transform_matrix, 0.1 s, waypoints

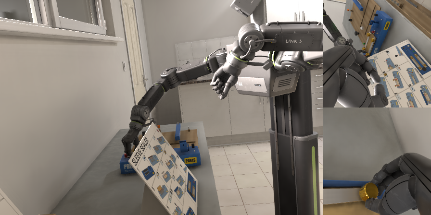R 607 -266 85, 1 0 -100, 90 44 1, 13, tips 11 26 104, 19 55 106, 5 49 104, -9 36 47, -18 35 42. L 472 267 368, 57 -2 -82, 34 92 21, 0, tips 15 -31 91, 16 -48 92, 6 -37 62, -8 -34 56, -18 -33 50. Base. Camera 1009 1031 535, -40 -90 -18, -90 42 -13
right matrix: -0.436 0.900 0.010 0.607 0.900 0.436 0.000 -0.266 -0.004 0.009 -1.000 0.085; gripper: 0.013; thumb: 0.011 0.026 0.104; index: 0.019 0.055 0.106; middle: 0.005 0.049 0.104; ring: -0.009 0.036 0.047; little: -0.018 0.035 0.042
left matrix: -0.749 0.338 0.570 0.472 0.397 0.918 -0.022 0.267 -0.531 0.210 -0.821 0.368; gripper: 0.000; thumb: 0.015 -0.031 0.091; index: 0.016 -0.048 0.092; middle: 0.006 -0.037 0.062; ring: -0.008 -0.034 0.056; little: -0.018 -0.033 0.050
base: 0.000 0.000 0.000

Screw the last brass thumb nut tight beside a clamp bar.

right matrix: -0.551 0.834 -0.003 0.605 0.834 0.551 -0.001 -0.261 0.001 -0.003 -1.000 0.085; gripper: 0.015; thumb: 0.012 0.025 0.104; index: 0.021 0.057 0.106; middle: 0.006 0.050 0.104; ring: -0.009 0.036 0.046
left matrix: -0.752 0.329 0.571 0.470 0.390 0.921 -0.018 0.269 -0.532 0.210 -0.820 0.368; middle: 0.006 -0.037 0.063; ring: -0.009 -0.034 0.056
base: 0.000 0.000 -0.001
